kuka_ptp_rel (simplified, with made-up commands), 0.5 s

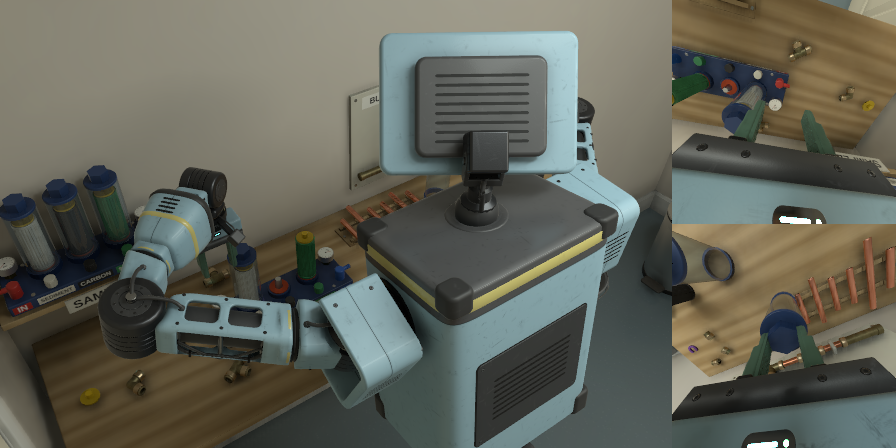R joints 101 51 -88 76 -89 93 -143, 535 -384 218, 0 1 -100, 20 98 1, 36. L joints 122 63 -104 113 101 -91 49, 402 327 265, 0 1 -100, -1 100 1, 52. Torso joints 510. Base. Camera -510 582 1190, 64 -38 -67, -53 -85 -2

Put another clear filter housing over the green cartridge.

R: PTP_REL {A1 0.01, A2 0.07, A3 0.00, A4 0.00, A5 0.02, A6 0.00, A7 -0.07}
R: GRIP(25.7)
L: PTP_REL {A1 0.01, A2 -0.04, A3 0.01, A4 0.03, A5 0.01, A6 -0.01, A7 0.07}
SET_base({forward 0.0, left 36.9, turn_left 0.49})
